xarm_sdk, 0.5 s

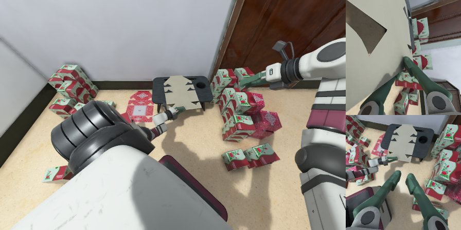R 558 73 568, 10 62 -78, 76 -56 -34, 14. L 515 329 204, 95 -19 -25, 24 -5 97, 0. Camera 102 48 879, 40 37 -84, 68 -74 0
right.set_servo_cartesian([557.5, 72.8, 568.4, -156.3, -31.9, 40.6])
right.set_gripper_position(118)
left.set_servo_cartesian([515.2, 329.2, 204.5, 104.4, -0.1, 78.9])
left.set_gripper_position(0)

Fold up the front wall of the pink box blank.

right.set_servo_cartesian([557.6, 72.7, 568.2, -156.2, -31.8, 40.6])
left.set_servo_cartesian([538.1, 236.8, 204.8, 104.8, 0.0, 70.3])
